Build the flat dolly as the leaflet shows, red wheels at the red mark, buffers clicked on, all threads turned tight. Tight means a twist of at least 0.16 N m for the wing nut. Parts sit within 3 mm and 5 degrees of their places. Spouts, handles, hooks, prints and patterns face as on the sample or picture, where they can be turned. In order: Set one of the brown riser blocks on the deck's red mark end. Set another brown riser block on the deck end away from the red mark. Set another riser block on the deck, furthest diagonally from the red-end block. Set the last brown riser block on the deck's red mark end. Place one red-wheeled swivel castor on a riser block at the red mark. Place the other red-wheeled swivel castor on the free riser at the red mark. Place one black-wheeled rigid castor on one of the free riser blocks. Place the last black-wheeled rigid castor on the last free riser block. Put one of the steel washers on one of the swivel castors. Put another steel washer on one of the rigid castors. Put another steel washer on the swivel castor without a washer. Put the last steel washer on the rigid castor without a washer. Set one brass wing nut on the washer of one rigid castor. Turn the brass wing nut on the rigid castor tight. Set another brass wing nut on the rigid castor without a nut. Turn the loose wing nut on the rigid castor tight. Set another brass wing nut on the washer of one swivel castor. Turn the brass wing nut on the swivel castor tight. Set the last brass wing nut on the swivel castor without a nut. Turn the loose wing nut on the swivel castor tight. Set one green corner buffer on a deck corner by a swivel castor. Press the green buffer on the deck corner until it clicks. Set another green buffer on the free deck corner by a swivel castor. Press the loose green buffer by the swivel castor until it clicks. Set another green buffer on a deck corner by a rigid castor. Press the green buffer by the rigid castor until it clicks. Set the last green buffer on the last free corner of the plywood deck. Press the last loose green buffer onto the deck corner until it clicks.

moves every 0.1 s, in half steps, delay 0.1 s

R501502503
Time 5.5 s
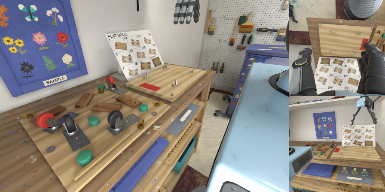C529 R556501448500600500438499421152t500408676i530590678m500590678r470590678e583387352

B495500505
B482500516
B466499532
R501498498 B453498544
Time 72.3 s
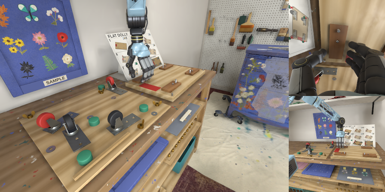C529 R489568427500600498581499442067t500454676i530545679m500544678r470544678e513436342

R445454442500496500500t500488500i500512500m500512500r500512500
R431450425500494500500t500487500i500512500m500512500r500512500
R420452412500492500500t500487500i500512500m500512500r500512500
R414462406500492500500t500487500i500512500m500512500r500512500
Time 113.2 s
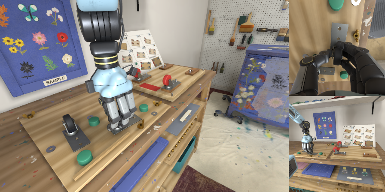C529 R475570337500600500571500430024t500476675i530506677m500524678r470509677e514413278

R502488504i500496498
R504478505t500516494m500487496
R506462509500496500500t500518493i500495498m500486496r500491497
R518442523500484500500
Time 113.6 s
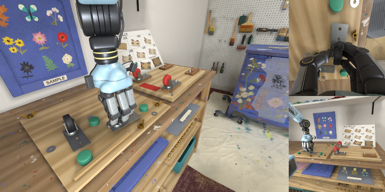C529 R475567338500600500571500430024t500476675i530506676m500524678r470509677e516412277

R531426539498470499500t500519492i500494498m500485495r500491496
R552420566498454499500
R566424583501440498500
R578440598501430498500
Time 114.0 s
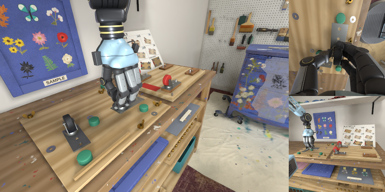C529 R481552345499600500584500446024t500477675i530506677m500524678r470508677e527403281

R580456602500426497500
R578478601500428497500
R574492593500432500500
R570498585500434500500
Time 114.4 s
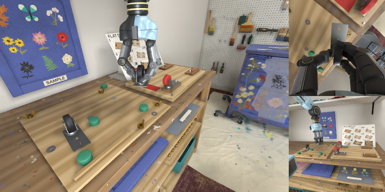C529 R497542365500600500600500494024t500477675i530506677m500523678r470508677e539395296

R567500586501436498500
R567502586501438498500
R568504584501438498500
R568502584501438498500
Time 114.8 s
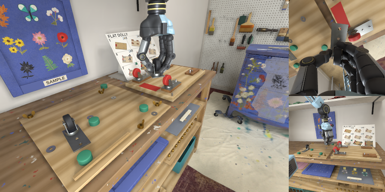C529 R511541382500600500592500539024t500477675i530506677m500523678r470508677e545394311

R568502584501438498500
R567502586501436498500
R569500587500436500500
R569500587500436500500
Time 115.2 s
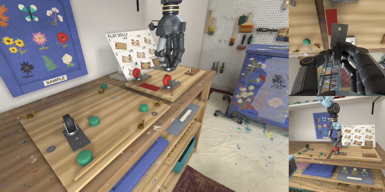C529 R526542399500600500566500576024t500477675i530506677m500524678r470508677e550396324

R570502588501436498500
R570502588501434498500
R572500589501434498500
R573500590500434500500
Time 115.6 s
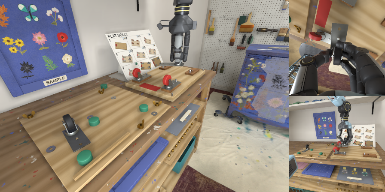C529 R540542417501600500524500597024t500477675i530506677m500523678r470508677e557399339

R572504592500432500500
R573504595501430498500
R577512595501430498500
R579520597503428500500
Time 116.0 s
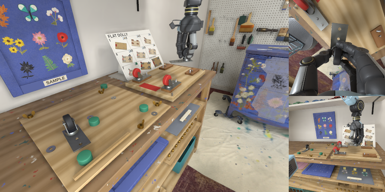C529 R555542435501600500475501597024t500477675i530506677m500523678r470508677e567404353

R577534595502430501500
R570546588500434500500
R558552575501446498500
R541548556501462498500i500496498m500484495r500493497
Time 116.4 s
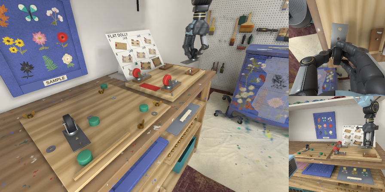C529 R573550456500600500428500570024t500477675i530506677m500523678r470508677e580416372

R525536534502476501500
R510524517502488501500
R504512508
R498504503
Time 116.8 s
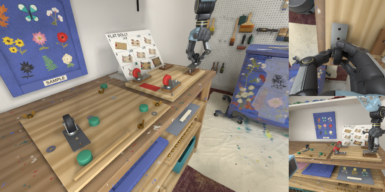C529 R577556462500600500418500558023t500477675i530506677m500523678r470508677e584420377

hold
hold
hold
R499506504497500500500
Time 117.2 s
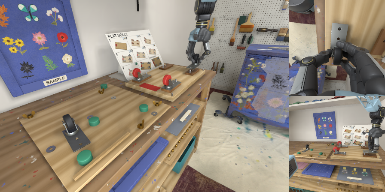C529 R577557462500600501418499558023t500477675i530506677m500524678r470508677e584420377

R498510506
R500512507494500501500
R498510506493500503500
R498510506
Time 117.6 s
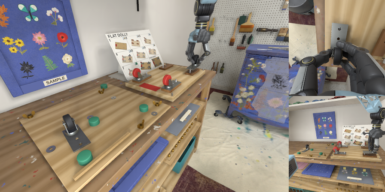C529 R577558462499600498418501558023t500477675i530506677m500523678r470508677e584422379

R499510504
R499508504
R502506504
R501508506
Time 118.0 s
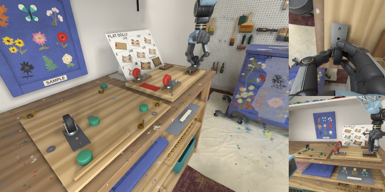C529 R577560462498600497418501558023t500477675i530506677m500524678r470508677e584423380

R500512503
R499514504
R499514504
R501512506
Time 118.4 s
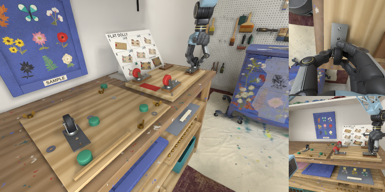C529 R577562463498600497418501558023t500477675i530506677m500524678r470508677e584425381

R500512503
R500510503
R500508503
hold
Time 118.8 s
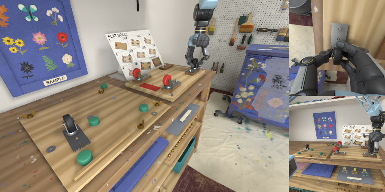C529 R577564462498600497418501558023t500477675i530506677m500524678r470508677e584425382

Rt500519493i500496499m500483494
R499502504
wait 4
R501502506
hold
hold
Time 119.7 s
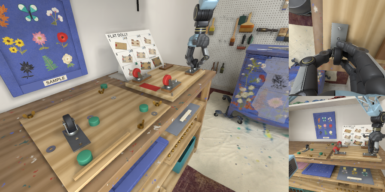C529 R577564463498600497418501558023t500477675i530506677m500523678r470508677e584426382

R499502504
hold
Rt500511496i500498499m500490497r500496499
Rt500502500i500499500m500498500r500499500
Rt500499500i500501500m500501500r500501500
hold
Rt500499500i500501500m500501500
Ri500502500r500501500
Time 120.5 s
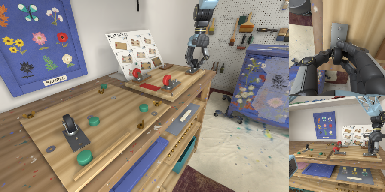C529 R577564463498600497418501558028t500475676i530507677m500526678r470509678e584426382

Rt500496500i500505500m500504500r500504500
Rt500491500i500514500m500508500r500513500
Rt500488500i500521500m500512500r500521500
Rt500487500i500530499m500511500r500529499
Rt500488500i500523500m500511500r500521500
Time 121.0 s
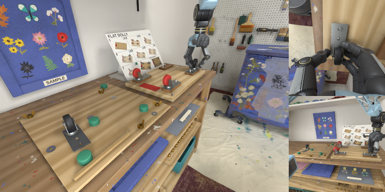C529 R577564463498600497418500558045t500466676i530522677m500535678r470524678e584426382

Rt500489500m500509499r500513500
Rt500493500i500505501m500506500
Rt500497500m500502500
Rm500499500
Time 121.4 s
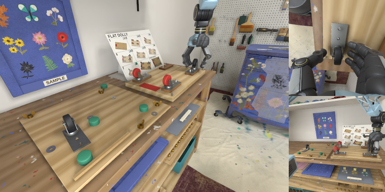C529 R577564463498600497418500558066t500455676i530541678m500544678r470540678e584426382

R499500504t500501500m500498500
R499490504t500502500m500497500
R499474504m500497500
R499458502
R496446499500498500500
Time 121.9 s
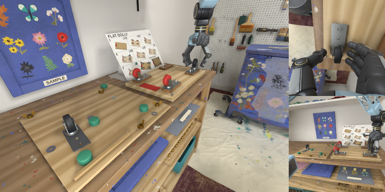C529 R577561463498600497418501558063t500456676i530541678m500542678r470541678e584424381

R489442492500496500500
R472446478498492499500e469420415
R451460458498486499500
R428476440498480499500
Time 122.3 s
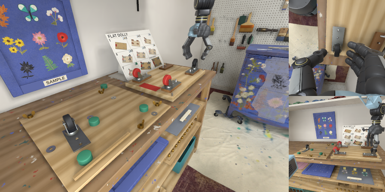C529 R574550460499600497417500555061t500457676i530541678m500541678r470541678e583417375

R416488424500476500500
R406498415500474500500
R402502410500472500500
R401502411498472499500
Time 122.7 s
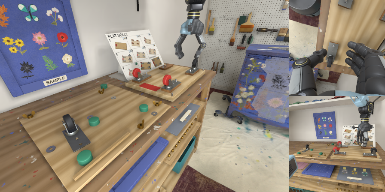C529 R558546445499600498409500541061t500457676i530541678m500541678r470541678e578408364

R401502411498472499500
R401502411500472500500
R400504408500472500500
R402502410500472500500
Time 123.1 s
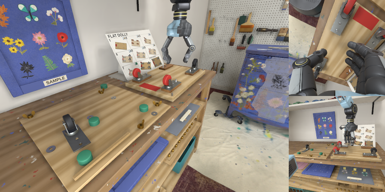C529 R537546425500600498402501522061t500457676i530541678m500541678r470541678e571402353

R399504410500472500500
R402502410499472502500
R401502408499472502500
R402502410500474500500
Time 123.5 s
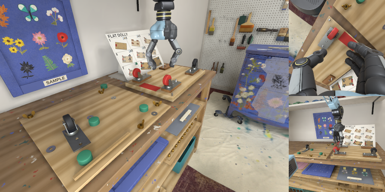C529 R517546406501600499400501502061t500457676i530541678m500541678r470541678e565398344

R399502410498474499500
R400504408498472499500
R402504410499472502500
R402502410499472502500
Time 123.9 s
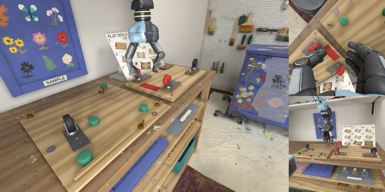C529 R496546386501600499402501482061t500457676i530541678m500541678r470541678e558397336

R402502410499472502500
R401502408500472500500
R400504408500472500500
R401502408500472503500
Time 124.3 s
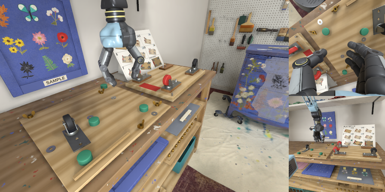C529 R476546367501600500407501463061t500457676i530541678m500541678r470541678e551398330

R401504411500472503500
R402508410499472502500
R407518413499474502500
R416530424499476502500
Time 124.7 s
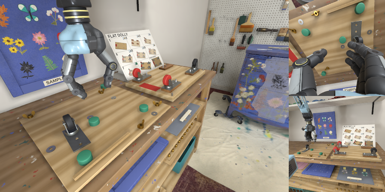C529 R455546347501600500417501445061t500457676i530541678m500541678r470541678e541401325

R431538437499480502500
R451540456500486500500
R469534471499490502500
R485522490
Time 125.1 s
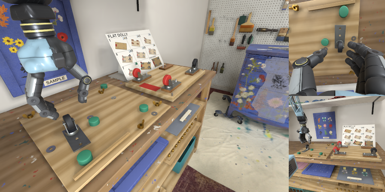C529 R441553333501600500426501433061t500457676i530541678m500541678r470541678e530407322

R497514500
hold
R502504501500500500500
hold
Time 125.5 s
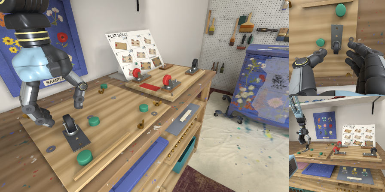C529 R439556331500600500427500432061t500457676i530541678m500541678r470541678e528409323

R500502503
R501506506t500503500i500497500m500497500r500498501
R504518508t500505500i500495500m500495500r500496501
R506534509t500505500m500495500
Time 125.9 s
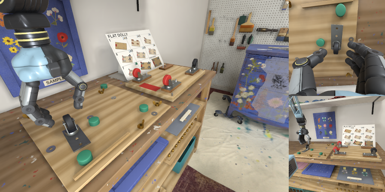C529 R439556331500600500427500432059t500458676i530540678m500540678r470540678e527410323

R505548506t500505500i500495500m500495500r500495500
R502554504t500505500i500495500m500495500r500494500
R499552502t500505500i500495500m500495500r500494500
R499542502t500505500i500495500m500495500r500494500
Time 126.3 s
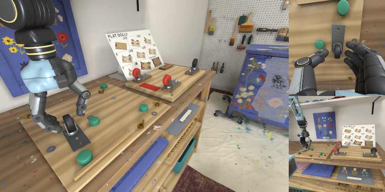C529 R439564332500600500427500432049t500462676i530535678m500535678r470535678e524413325

R500530503t500505500i500495500m500495500r500494500
R502520504t500505500i500495500m500495500r500494500
Rt500505500i500495500m500495500r500494500
Rt500505500i500495500m500495500r500494500
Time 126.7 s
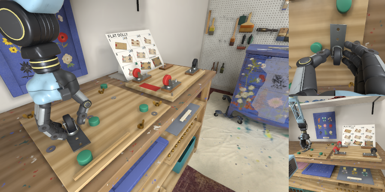C529 R439571332500600500427500432036t500468676i530528678m500528678r470527678e521417326

Rt500505500i500495500m500495500r500494500
Rt500505500i500495500m500495500r500494500
Rt500505500i500495500m500499500r500494500
Rt500501500i500495500r500494500
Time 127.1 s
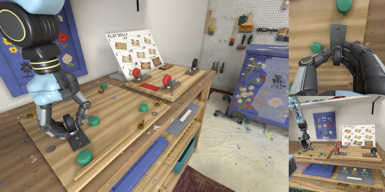C529 R439571332500600500427500432028t500473676i530523678m500524678r470521678e521417326

Ri500495500r500494500
Ri500495500r500494499
Ri500495500r500499499
Ri500495500
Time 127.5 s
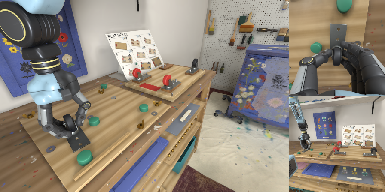C529 R439571332500600500427500432028t500474676i530517678m500525679r470515679e521417326

Ri500495500
Ri500495500
Ri500495500
Ri500495500
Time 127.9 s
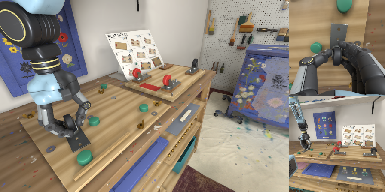C529 R439571332500600500427500432028t500473676i530512678m500525679r470516678e521417326

Rt500507498i500498499m500496499r500497499
Rt500513496i500496498m500493498r500494498
Rt500516494i500496497m500491497r500493497
Rm500490497r500493498
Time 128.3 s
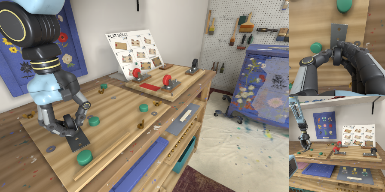C529 R439571332500600500427500432026t500475676i530507677m500524678r470515678e521417326

Rt500514494i500496498m500488496r500491497
Rt500514495
hold
Rt500515495m500487496r500491497
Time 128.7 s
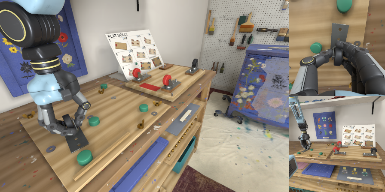C529 R439571332500600500427500432024t500477675i530503675m500525678r470515678e521417326

R502502501
hold
Rt500516494m500486496r500490496
Ri500498499
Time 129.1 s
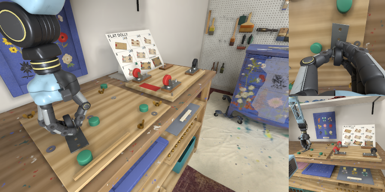C529 R439571332500600500427500432024t500477675i530502674m500525678r470514678e521417326

hold
R502500501t500517493
R502496501m500485495r500489496e480498455
R500490503t500518493
R500488503
R500488503m500484495
R500478503
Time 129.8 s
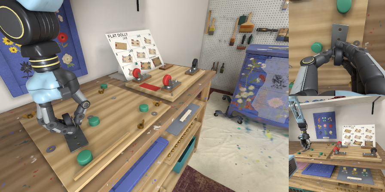C529 R439570332500600500427500432024t500478675i530502674m500525678r470513678e521416325

R504462505
R512442518499504502500
R522426535499508502500
R540414562500514500500
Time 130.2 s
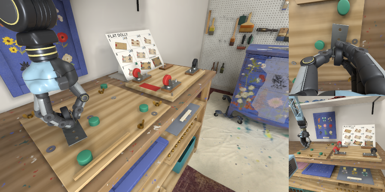C529 R440562333500600500426500432024t500478675i530502674m500525678r470513678e526411324

R554412584500520500500
R565420602498526499500
R572432614498528499500
R573452619500528500500
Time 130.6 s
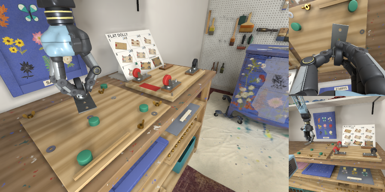C529 R450544349499600501418499443024t500478675i530502674m500525678r470513678e539402325

R574470620500528500500
R576486619499528502500
R574496618500528500500
R574502618500528500500
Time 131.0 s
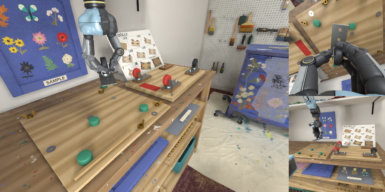C529 R465536373498600500408498461024t500478675i530502674m500525678r470513678e549399331

R574502618500528500500
R576504619500530500500
R574502618500528500500
R574502618500528500500
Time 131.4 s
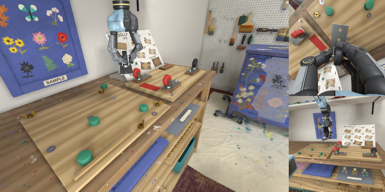C529 R481536397498600501402498480024t500478675i530502674m500525678r470513678e554400339

R574500618500528500500
R577502617502530501500
R574502618502528501500
R574502618502528501500
